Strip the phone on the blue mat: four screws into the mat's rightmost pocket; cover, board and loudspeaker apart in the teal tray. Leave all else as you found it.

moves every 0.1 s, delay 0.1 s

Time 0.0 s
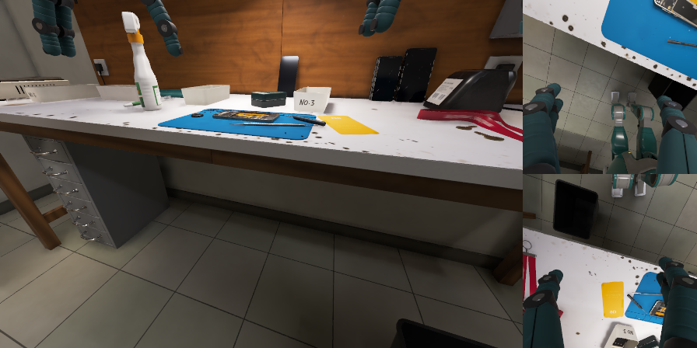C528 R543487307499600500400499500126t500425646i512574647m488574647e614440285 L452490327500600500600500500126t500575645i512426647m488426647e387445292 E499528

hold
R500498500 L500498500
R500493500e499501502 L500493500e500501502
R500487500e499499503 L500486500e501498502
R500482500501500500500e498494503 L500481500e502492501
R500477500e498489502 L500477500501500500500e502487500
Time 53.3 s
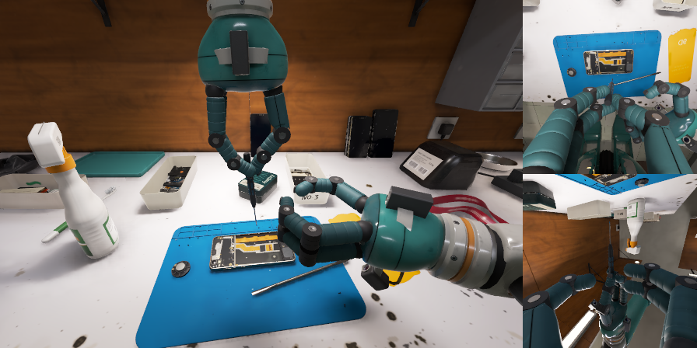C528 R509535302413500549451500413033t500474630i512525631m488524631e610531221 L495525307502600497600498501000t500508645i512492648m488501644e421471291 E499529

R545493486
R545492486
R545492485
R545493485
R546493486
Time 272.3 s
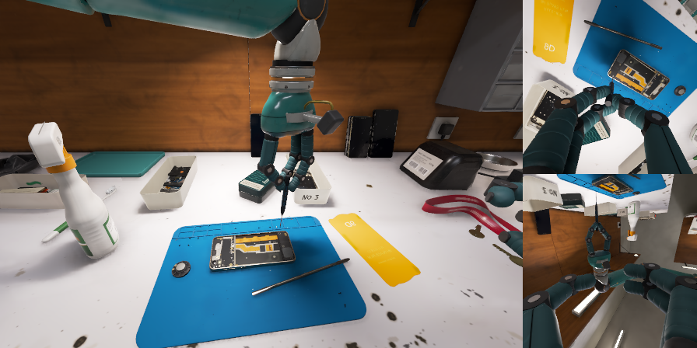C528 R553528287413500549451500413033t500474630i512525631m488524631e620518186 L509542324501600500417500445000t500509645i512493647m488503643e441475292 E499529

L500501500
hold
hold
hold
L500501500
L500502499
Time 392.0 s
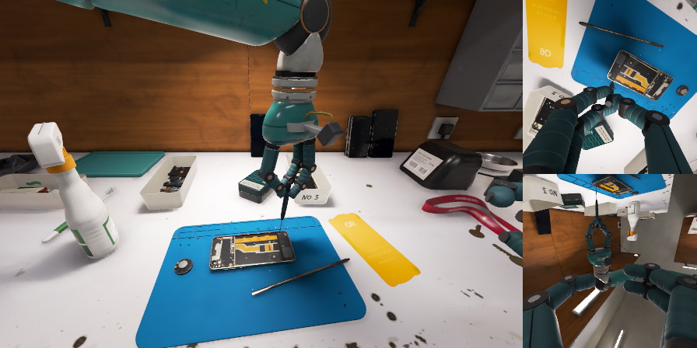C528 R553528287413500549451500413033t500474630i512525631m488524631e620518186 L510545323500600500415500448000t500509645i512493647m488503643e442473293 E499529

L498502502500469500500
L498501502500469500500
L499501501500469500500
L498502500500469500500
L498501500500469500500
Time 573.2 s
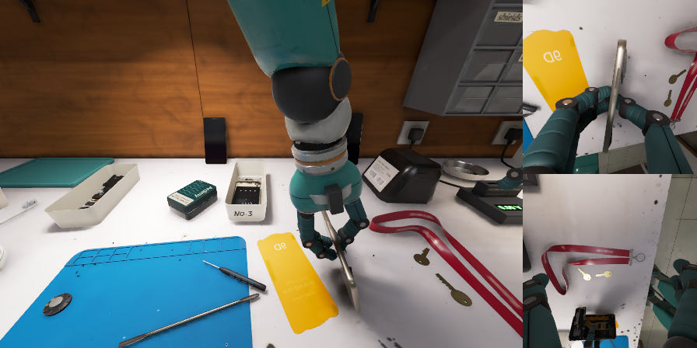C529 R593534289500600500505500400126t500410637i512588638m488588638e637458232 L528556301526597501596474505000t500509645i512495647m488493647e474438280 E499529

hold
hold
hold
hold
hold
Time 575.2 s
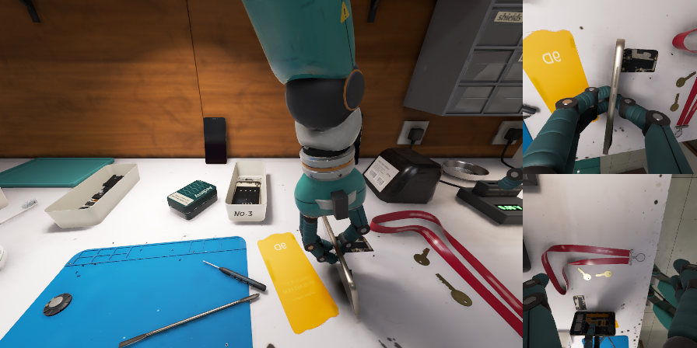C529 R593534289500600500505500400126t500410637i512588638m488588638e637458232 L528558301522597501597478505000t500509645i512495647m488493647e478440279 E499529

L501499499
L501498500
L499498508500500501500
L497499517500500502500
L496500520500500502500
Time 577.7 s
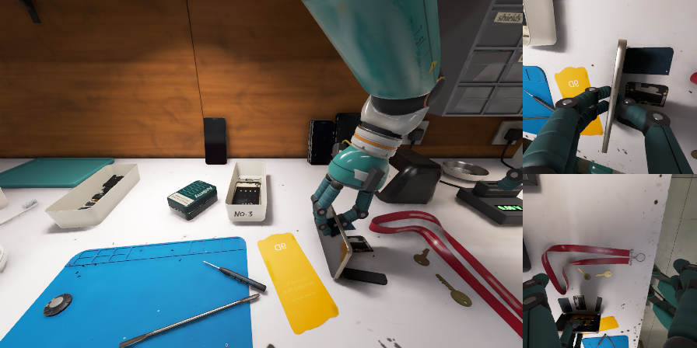C529 R593534289500600500505500400126t500410637i512588638m488588638e637458232 L531558314476597499597524504000t500509645i512495646m488493647e493471271 E499529

hold
L498492501500500496500
L495484502501499492500e477458521
L493482502501499487500
L492488499501500482500
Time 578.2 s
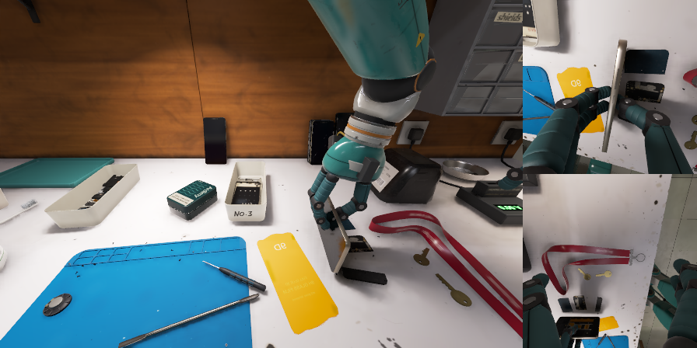C529 R593534289500600500505500400126t500410637i512588638m488588638e637458232 L530554315484599500599516505000t500509645i512495646m488493647e488462275 E499529

L491489499501500481500
L491490498500500481500
L490492499500501481500
L490492499501501481500
L492495497501500482500
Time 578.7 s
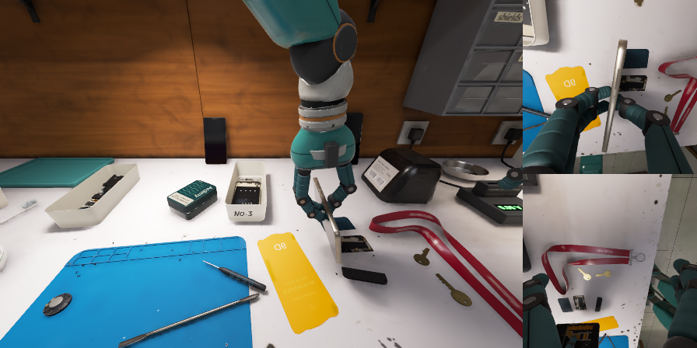C529 R593534289500600500505500400126t500410637i512588638m488588638e637458232 L526548314519598501598481505000t500509645i512495646m488493647e466444285 E499529

L494496495500500483500
L494498493500500483500
L494498493501500484500
L494498493501500484500
L495498494501500484500
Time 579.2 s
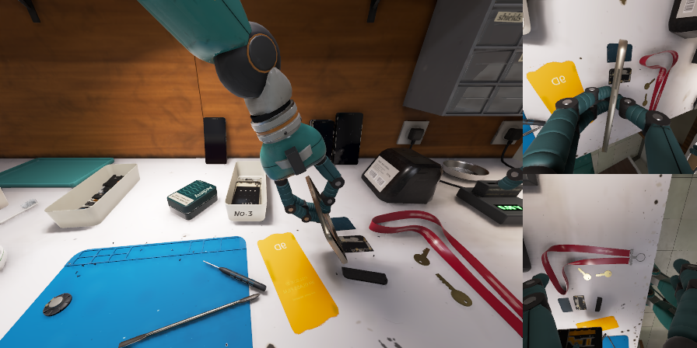C529 R593534289500600500505500400126t500410637i512588638m488588638e637458232 L524546311549587503587451504000t500509645i512495646m488493647e446444289 E499529

L494499494500500484500
L495499493500500484500
L495499493501500484500
L496499493501501483500
L498499493501501483500
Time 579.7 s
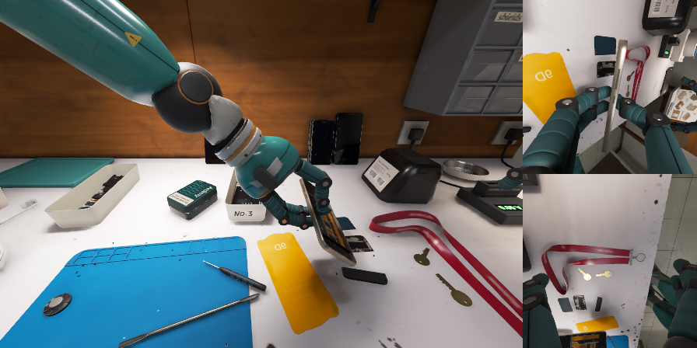C529 R593534289500600500505500400126t500410637i512588638m488588638e637458232 L522544308573569504568427503000t500509645i512495646m488493647e424457289 E499529

R496500501 L499499493501500482500
R479498504 L502497493501500481500
R460496507 L502499493500500481500
R450495509 L502498494501500481500
R449495509 L502498493501500481500
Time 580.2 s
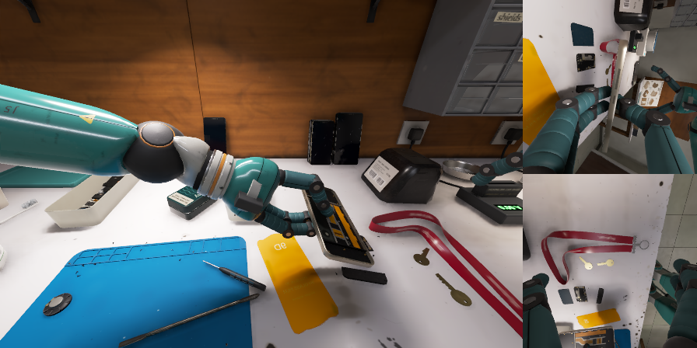C529 R581533292500600500505500400126t500410637i512588638m488588638e636463238 L523542305591540504540408502000t500509645i512495646m488493647e404491277 E499529

R450496509 L503498493501500481500
R450496509 L503498493501500481500
R450496509 L503498494501500481500
R450495509 L503498494501500483500
R450495509 L502498496501500489500
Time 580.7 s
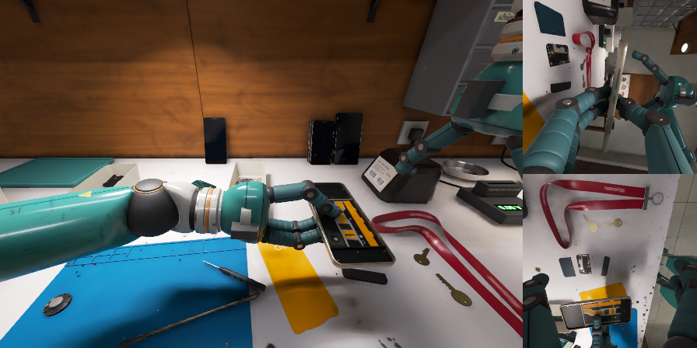C529 R553530296500600500505500400126t500410637i512588638m488588638e622477260 L524540302600507505507400500000t500509645i512495646m488493647e406522255 E499529

R450495510e460506535
R450496510
R453497508
R471504504
R491511502
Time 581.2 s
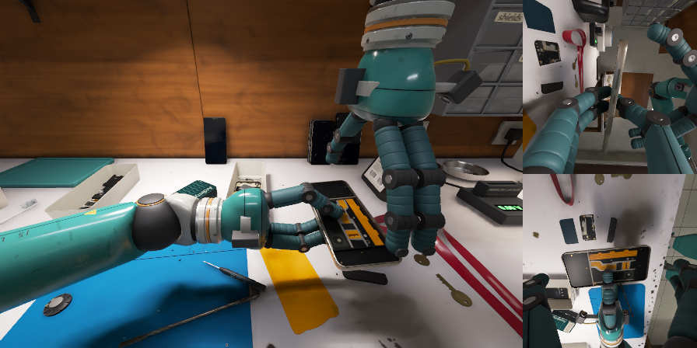C529 R528528301500600500505500400126t500410637i512588638m488588638e600481278 L524540301600500505500400500000t500509645i512495646m488493647e410528250 E499529

R500516500 L501500500
R501516500
R500509500
R500503500
hold
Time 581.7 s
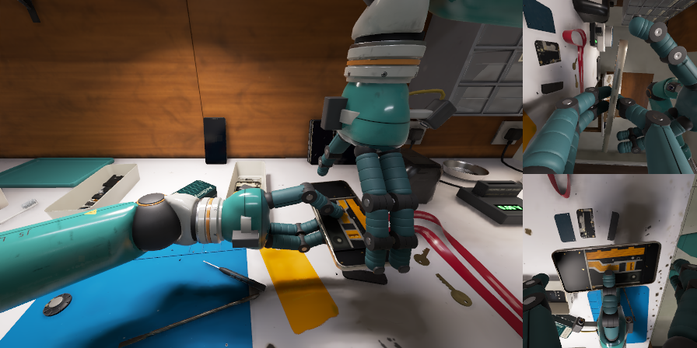C529 R527535301500600500505500400126t500410637i512588638m488588638e598485278 L524540301600500505500400500000t500509645i512495646m488493647e410528250 E499529

hold
R501503499503500497500
R501507498505499495500
R501508498505499494500
R501507498505499494500
R500504499
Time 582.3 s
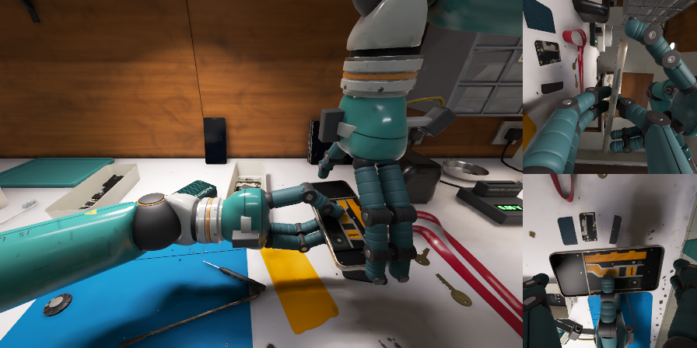C529 R528537301506600505506505400126t500410637i512588638m488588638e597485279 L524540301600500505500400500000t500509645i512495646m488493647e410528250 E499529

hold
hold
hold
R500501500
R500501501t500507504i500495503m500495503
Rt500515509i500487508m500488508
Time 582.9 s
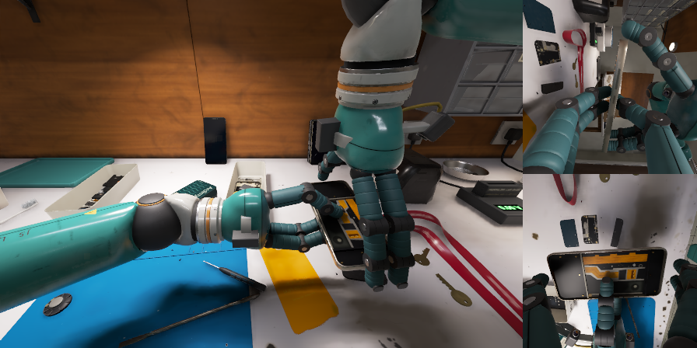C529 R528538301509599508507508401126t500411637i512588638m488588638e596486279 L524540301600500505500400500000t500509645i512495646m488493647e410528250 E499529

Ri500487508m500488508
R500500500t500504503i500489506m500489506
Rt500501500i500500499m500500499
Rt500506502i500498500m500499499
Rt500512505i500496501m500497501
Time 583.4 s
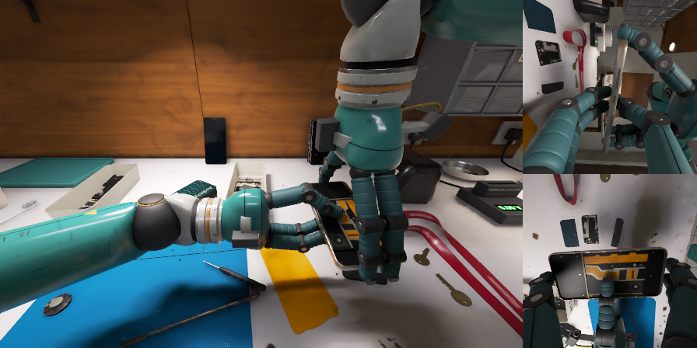C529 R528538301509599508507508401126t500417641i512580643m488580643e596486279 L524540301600500505500400500000t500509645i512495646m488493647e410528250 E499529

Rm500495502
Rt500512505i500492504m500492504
Ri500491504
hold
Rm500493503
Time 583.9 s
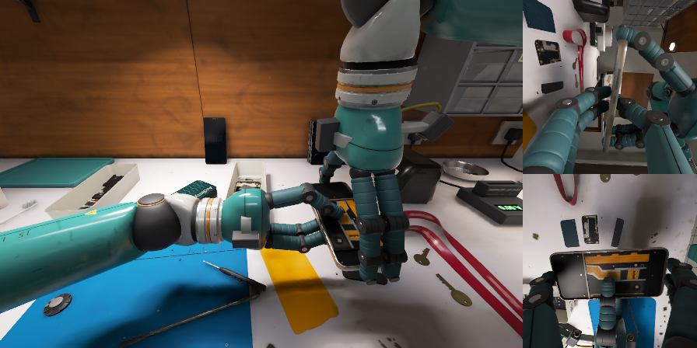C529 R528538301509599508507508401126t500419642i512580643m488580643e596486279 L524540301600500505500400500000t500509645i512495646m488493647e410528250 E499529

Ri500492503
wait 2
Lt500496498i500505498m500504498
Lt500501500i500501500m500501500
Lt500502500i500499500m500498500
Lt500503500i500497500m500497500
Lt500503500i500496500m500496500
Lt500508500i500490499m500491499
Lt500515500i500482499m500484499
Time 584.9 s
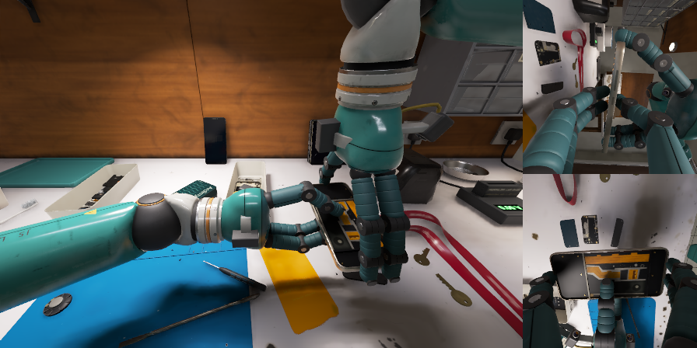C529 R528539301509599508507507400126t500419642i512580643m488581643e596486279 L524539301600500505500400500005t500513645i512492647m488490647e410528250 E499529

R500500500501500500500 Lt500514500i500482500m500484500
Lt500510500
Li500494500
Li500498500
hold
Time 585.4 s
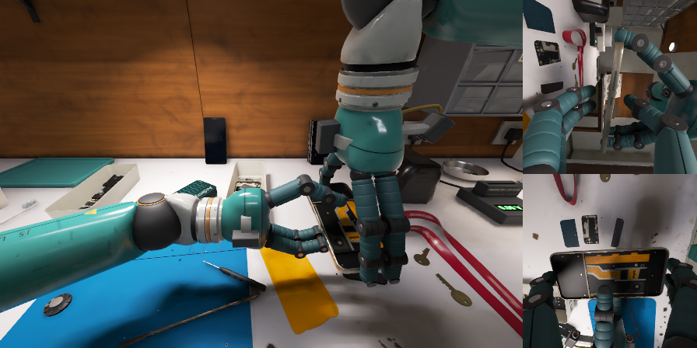C529 R528539301509599509507508401126t500419642i512580643m488581643e596486279 L524539301600500505500400500038t500528645i512473647m488473647e410528250 E499529

hold
hold
L494500500
L483500499
L475500498
L473499498
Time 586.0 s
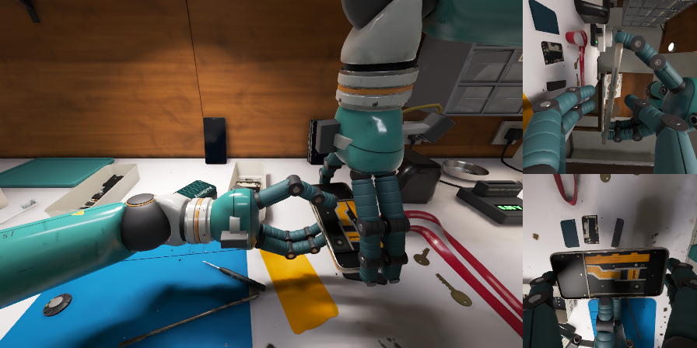C529 R528539301509599509507508401126t500419642i512580643m488581643e596486279 L520540301600500505500400500039t500529645i512472646m488472647e407527248 E499529

L473499499
L474499499
L480500499
L490500499
hold
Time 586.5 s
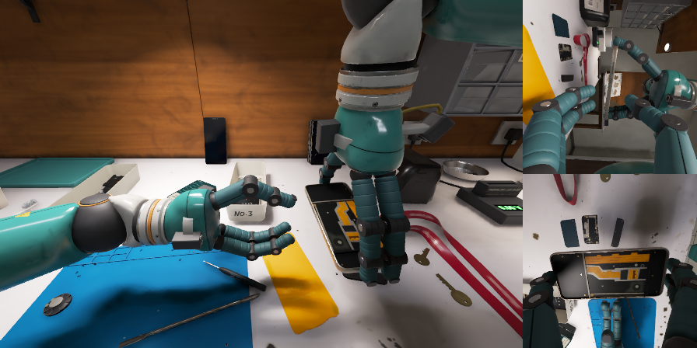C529 R528539301509599509507508401126t500419642i512580643m488581643e596486279 L507539300600500505500400499039t500529645i512472646m488472647e399526243 E499529

hold
hold
L491487500499500504500
L481473500499500508500e467466512
L476467500500500510500
L477469499499500510500
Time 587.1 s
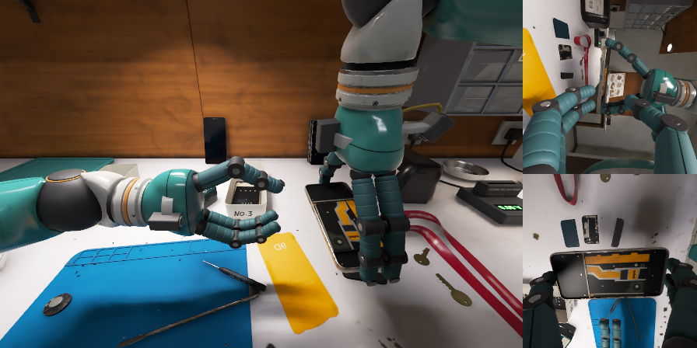C529 R528539301509599509507508401126t500419642i512580643m488581643e596486279 L502532300600508505508400500039t500529645i512472646m488472647e391518245 E499529

L478468500500500510500
L477469499500500511500
L470476498499500513500
R499500500500499500500 L463484497499501516500
R491502499499494500500 L460487497499501517500
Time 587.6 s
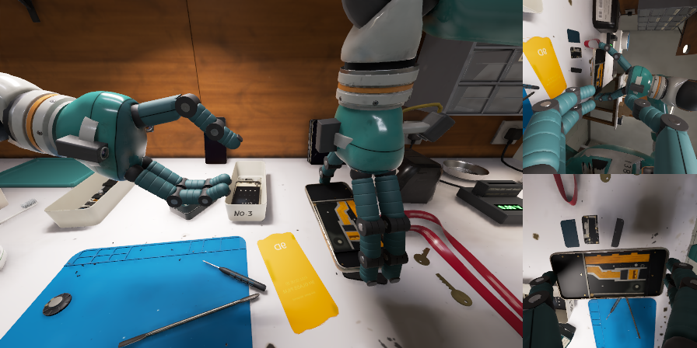C529 R528539301509599509507508401126t500419642i512580643m488581643e596486279 L487518299595530505530405501039t500529645i512472646m488472647e375492249 E499529

R483503499499489500500 L460487497499501517500
R480504499499487501500 L460487497499501518500
R480504499499486501500 L460487497500501518500
R480504498499486500500 L461488496499500517500
R479504498500487500500 L461488496499500517500
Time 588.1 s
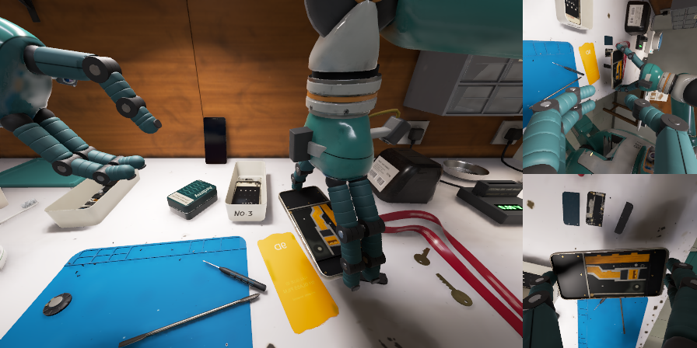C529 R519540300506599508528506404126t500419642i512580643m488581643e590487282 L465512297580560504560420502039t500529645i512472646m488472647e367467243 E499529

R479504499500487501500 L460488497499501518500
R479505499499487501500t500512505i500491504m500494502 L460488497499501518500
R480504499499487501500 L461488497499501518500
R480504498499487501500 L462488497499500517500
R479504498499486500500 L462489496499500517500
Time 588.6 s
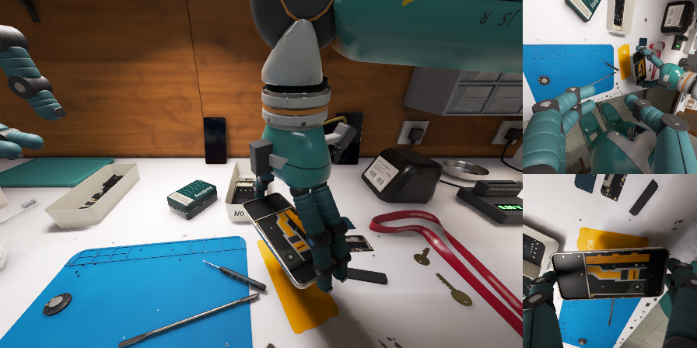C529 R507543299503600508551506414126t500420642i512581643m488581642e581488285 L443506296556583502583444502039t500529645i512472646m488472647e364452235 E499529

R479504499499486500500 L461489496499501518500
R480504499499487500500 L461489497499501518500
R480504499499487500500 L461489497499501518500
R479504499499487501500 L461489496499500518500e501488493
R479504499499487501500 L462489496499500518500
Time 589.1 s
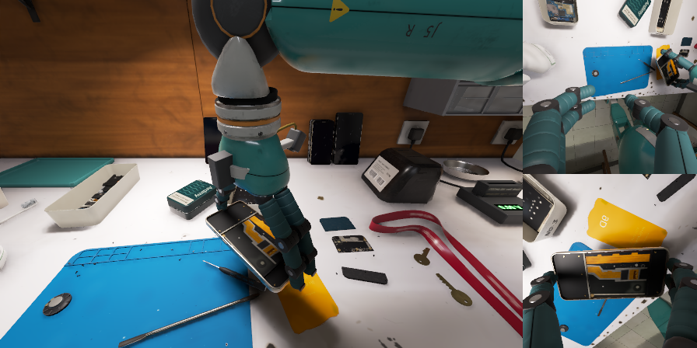C529 R496545299501600507571504429126t500420642i512581643m488581642e571488287 L420501294526597501596474502039t500529645i512472646m488472647e364446230 E499529

R480504498499487500500 L462489496499501518500
R480504498499486500500t500510504i500489504m500492503 L464491497499501517500
R479504499499486500500 L478494498500500510500
R479505499500487500500 L493498499
R480504499500487500500 L499500500500500501500
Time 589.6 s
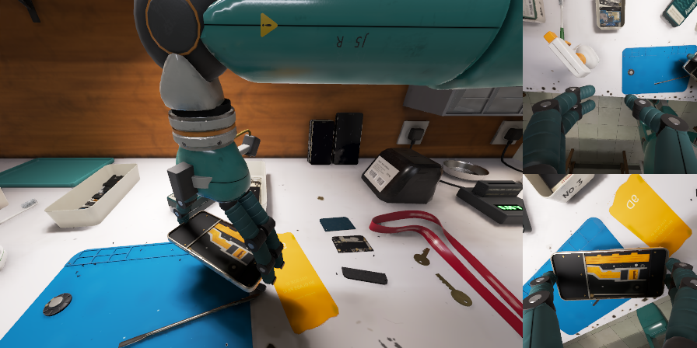C529 R485548298500600504586502450126t500419642i512580643m488581642e560488288 L404496292501600500600499502039t500529645i512472646m488472647e364442228 E499529

R480504499499487500500
R479504499499487500500
R479504499499487500500
R480504499499487500500
R480504499499487500500
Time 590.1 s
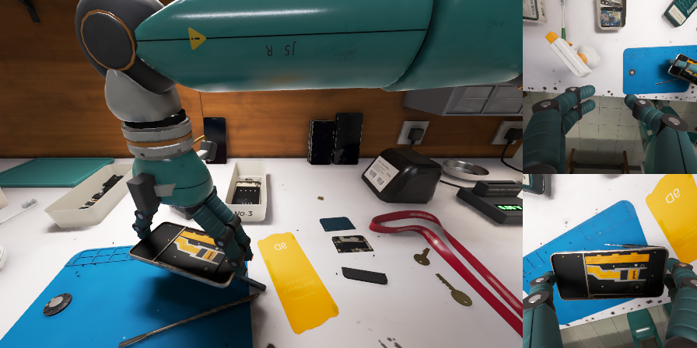C529 R473550297499600502596501472126t500419642i512580643m488580642e549487287 L404496292500600500600500502039t500529645i512472646m488472647e364442228 E499529

R479504499500486499500
R479504499500486499500
R479504499499487500500
R480504499499487500500
R480504499500487500500
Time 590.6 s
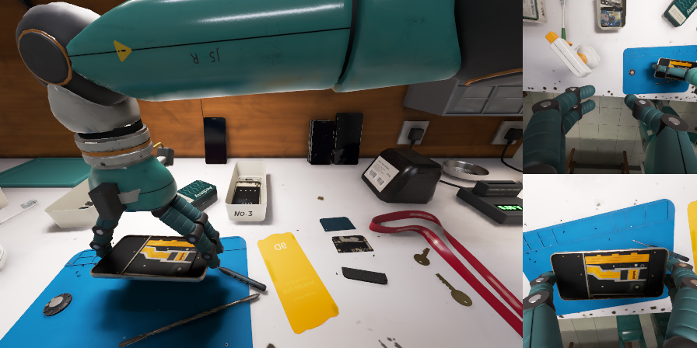C529 R462553297500600500600500498126t500419642i512580643m488580642e537486285 L404496292500600500600500502039t500529645i512472646m488472647e364442228 E499529

R481504499500488499500
R488502499500492499500
hold
R500500500
hold
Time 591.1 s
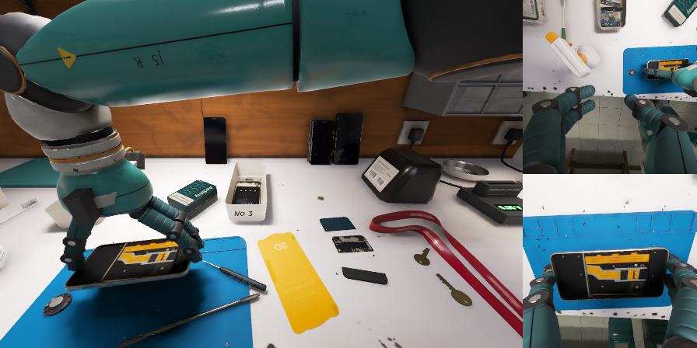C529 R456554296501600500599499513126t500419642i512580643m488580642e528485282 L404496292500600500600500502039t500529645i512472646m488472647e364442228 E499529

R500502500
R500509499
R500517498
R501522498
R501521498
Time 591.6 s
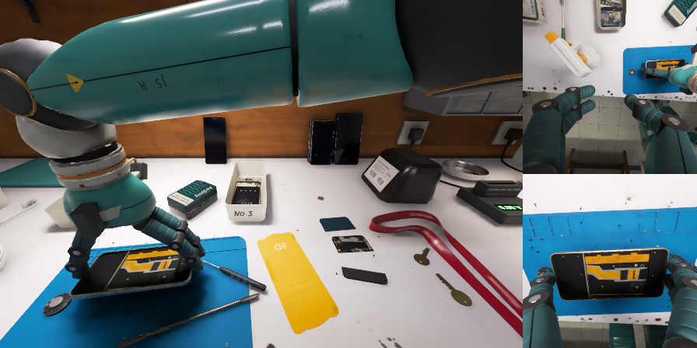C529 R456559295501600500599499512126t500419642i512580643m488580642e528487281 L404496292500600500600500502039t500529645i512472646m488472647e364442228 E499529

R500513499
hold
hold
hold
R501501500
R500502500
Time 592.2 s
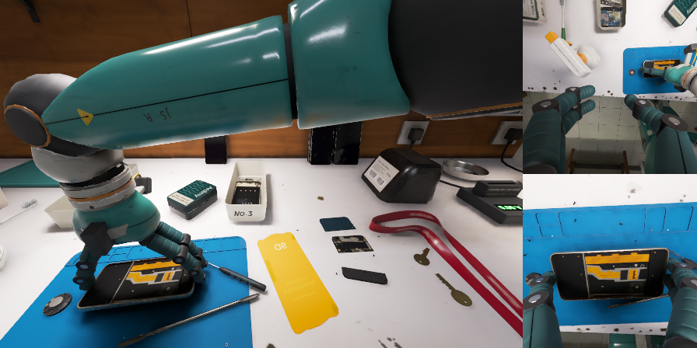C529 R456564295501600500599499512126t500419642i512580643m488580642e527490280 L404496292500600500600500502039t500529645i512472646m488472647e364442228 E499529

R500504500
R500504500
R500504500
R500504500
R500504500
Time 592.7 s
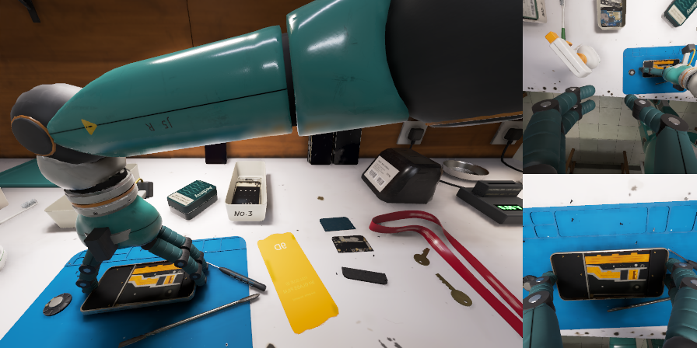C529 R456566295501600500599499512126t500419642i512580643m488580642e527491279 L404496292500600500600500502039t500529645i512472646m488472647e364442228 E499529

R500504500
R500500500
Ri500491504m500493504
hold
hold
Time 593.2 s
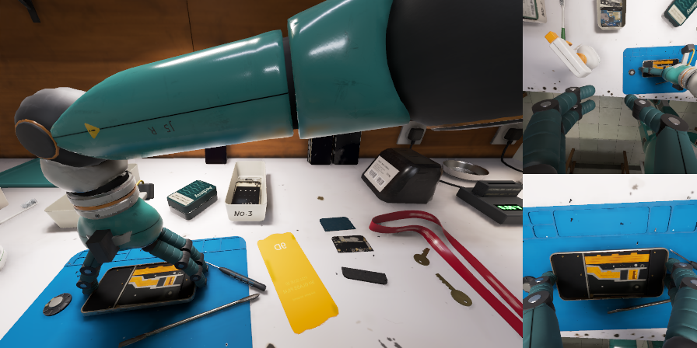C529 R456567295501600500599499512126t500419642i512580643m488581643e527492279 L404496292500600500600500502039t500529645i512472646m488472647e364442228 E499529

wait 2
R500500500500500500500
R500499500t500508504i500493503m500495502
Rt500503501i500498501m500498501
Rt500499499i500501499m500501499
Rt500498499i500502499m500502499
Rt500497498i500503498m500503498
